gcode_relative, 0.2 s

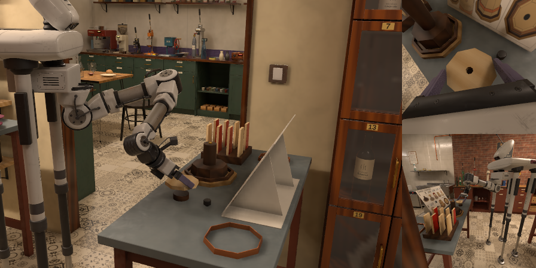R 623 -197 71, 65 34 -68, 47 -88 0, 108. Base. Camera 562 -1429 587, 10 96 -27, 100 -9 3

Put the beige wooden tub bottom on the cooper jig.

G91 G1 X15.9 Y16.6 Z33.1 A0.1 B0.1 C-2.6 S97.9
